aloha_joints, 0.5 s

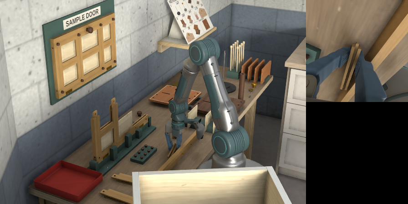R joints 28 23 135 3 21 -131, 363 -172 16, 1 1 -100, -98 -17 -1, 19. Torso joints 55. Base. Camera -508 1792 1310, 41 -80 -43, -89 -45 0
[0.489, 0.404, 2.359, 0.049, 0.372, -2.281, 0.21, 0.055, 0.000, 0.000, 0.000]

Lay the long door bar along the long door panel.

[0.487, 0.323, 2.344, 0.038, 0.469, -2.268, 0.00, 0.055, 0.000, 0.000, 0.000]
